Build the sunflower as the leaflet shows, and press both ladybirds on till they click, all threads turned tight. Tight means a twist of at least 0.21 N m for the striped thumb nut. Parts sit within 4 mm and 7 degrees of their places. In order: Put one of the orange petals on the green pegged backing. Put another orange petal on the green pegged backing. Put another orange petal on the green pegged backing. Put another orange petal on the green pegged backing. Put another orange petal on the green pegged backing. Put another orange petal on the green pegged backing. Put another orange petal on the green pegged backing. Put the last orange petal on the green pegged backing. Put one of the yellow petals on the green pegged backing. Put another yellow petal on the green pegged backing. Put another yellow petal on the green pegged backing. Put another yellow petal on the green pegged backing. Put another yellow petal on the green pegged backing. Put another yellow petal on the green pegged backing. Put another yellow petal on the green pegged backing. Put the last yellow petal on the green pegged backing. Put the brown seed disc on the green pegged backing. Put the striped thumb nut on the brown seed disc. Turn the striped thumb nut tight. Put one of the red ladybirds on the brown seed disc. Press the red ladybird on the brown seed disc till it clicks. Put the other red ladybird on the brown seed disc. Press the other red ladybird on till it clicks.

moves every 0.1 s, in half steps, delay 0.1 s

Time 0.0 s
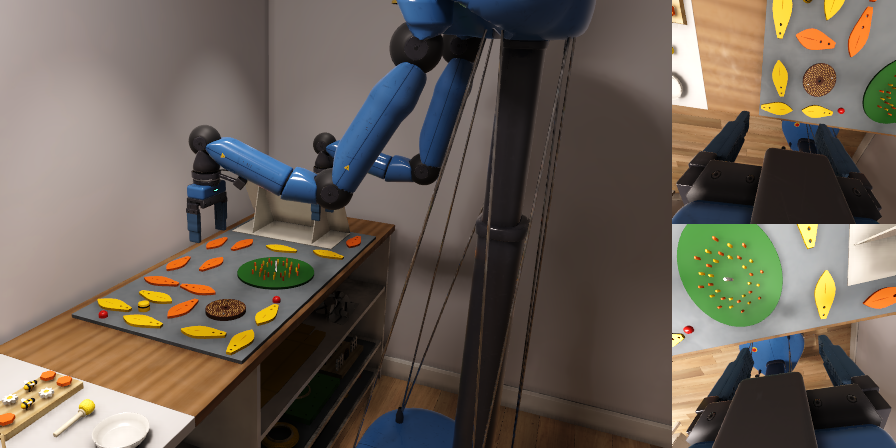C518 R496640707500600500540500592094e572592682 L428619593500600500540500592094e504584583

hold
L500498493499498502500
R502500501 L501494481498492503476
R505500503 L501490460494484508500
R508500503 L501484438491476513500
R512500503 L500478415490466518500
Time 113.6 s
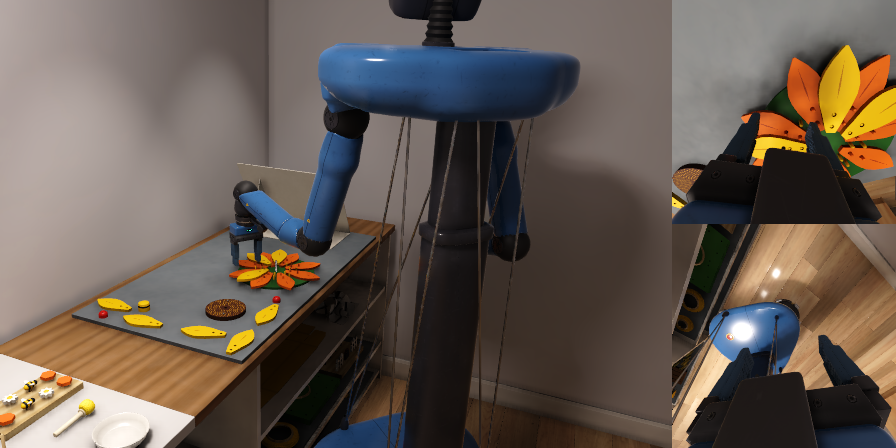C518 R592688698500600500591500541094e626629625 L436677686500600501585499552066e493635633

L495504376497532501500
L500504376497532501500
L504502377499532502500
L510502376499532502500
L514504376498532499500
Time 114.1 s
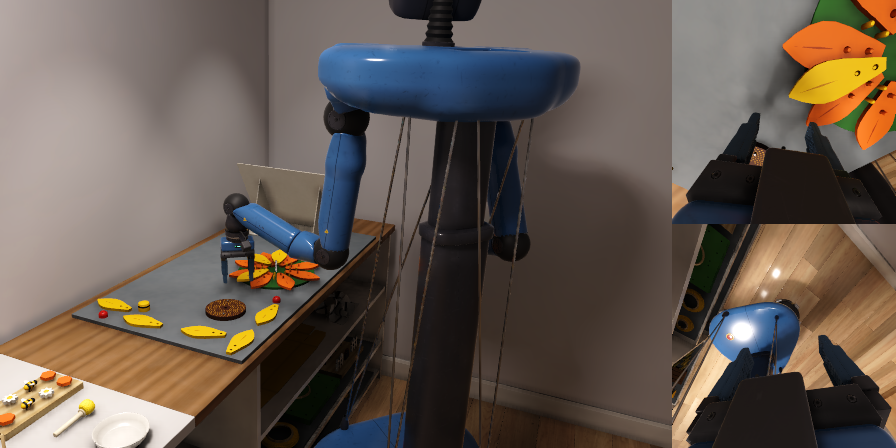C518 R593688698500600500591500541094e626629625 L435678653500600501597500523066e506638619

L516504378498530499500
L518504377497530501500
L523504378497528501500
L527504378497528501500
L529504379497528501500
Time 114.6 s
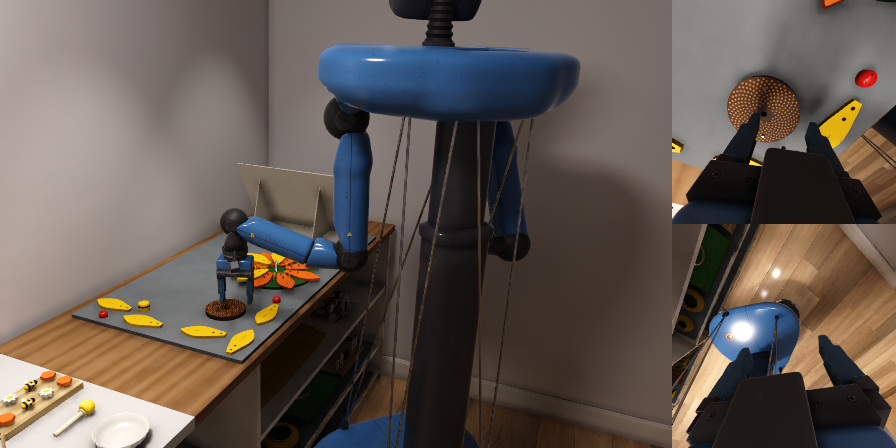C518 R593688698500600500591500541094e626629625 L440678619501600501600500495066e518638617

L530506385497526501500
L528506395498524499500
L524506412498520499500
L519506433497514501500
L513504456497510501500
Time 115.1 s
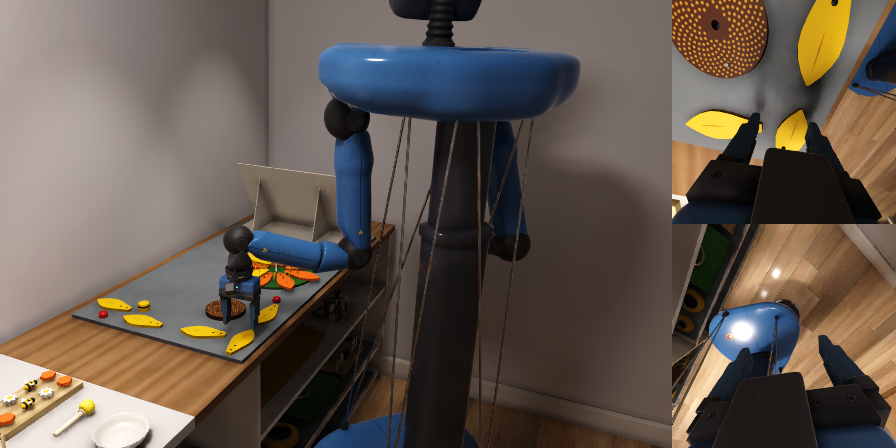C518 R593688698500600500591500541094e626629625 L447680592500600501596500473066e519637621

L508502474498506499500
L502500487
L501500496
L500500500500500500500
L500500500
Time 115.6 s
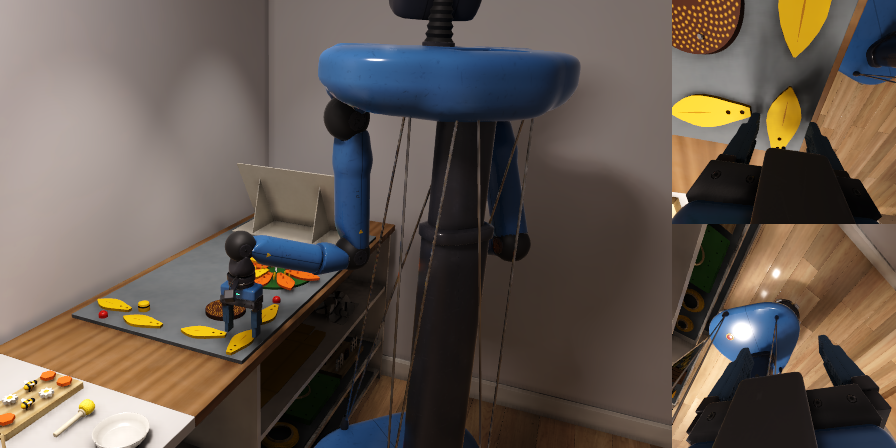C518 R593688698500600500591500541094e626629625 L450680583500600500594500467066e518638621

hold
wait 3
L500512500
L500522500499502502500
L500524500
L500520500500500500475
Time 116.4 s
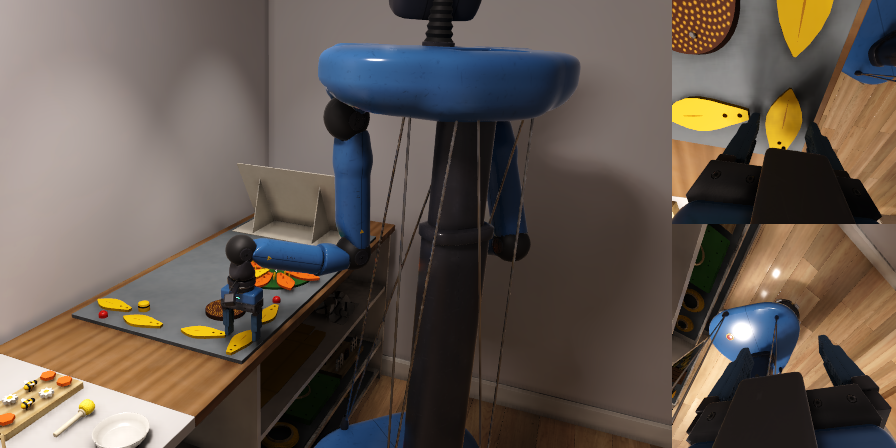C518 R593688698500600500591500541094e626629625 L450684583500600500594500466066e519637621

L500512500
hold
hold
hold
hold
